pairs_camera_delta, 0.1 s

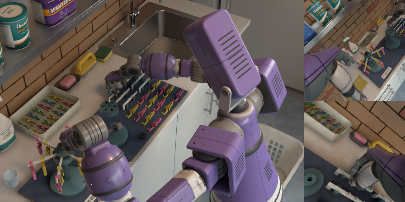R -174 -38 2140, -1 73 68, -86 -35 36, 2, tips 15 37 124, 24 55 125, 6 54 125, -10 40 65. L -205 156 1340, -1 73 68, 62 54 -57, 90, tips 15 6 124, 23 -99 125, 6 -99 125, -10 -40 66. Base. Camera 1477, 1 -73 -68

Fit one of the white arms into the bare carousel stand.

R: position x=+0 y=-9 z=-8 grip=-2 thumb thumb_x=+1 thumb_y=+11 thumb_z=-3 index index_x=-1 index_y=-4 index_z=-1 middle middle_x=+0 middle_y=-6 middle_z=-2 ring ring_x=+0 ring_y=+0 ring_z=-3 | L: position x=+0 y=+0 z=+0 grip=+1 thumb thumb_x=+0 thumb_y=+0 thumb_z=+0 index index_x=+0 index_y=+0 index_z=+0 middle middle_x=+0 middle_y=+0 middle_z=+1 ring ring_x=+0 ring_y=+0 ring_z=+0 | base forward=+0 left=+0 turn_left=+0.0
